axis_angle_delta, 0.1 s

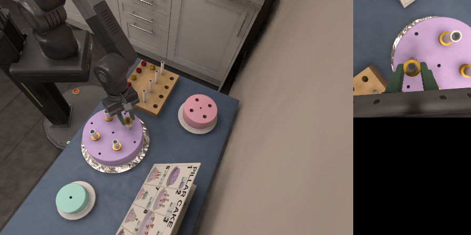R 355 -381 157, 12 -21 -97, -86 -51 0, 29. Base. Camera 427 -753 869, 14 46 -88, 99 -9 11

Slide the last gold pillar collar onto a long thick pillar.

position: 0.1 0.0 -2.3; gripper: 2.1
base: 0.0 0.0 0.0
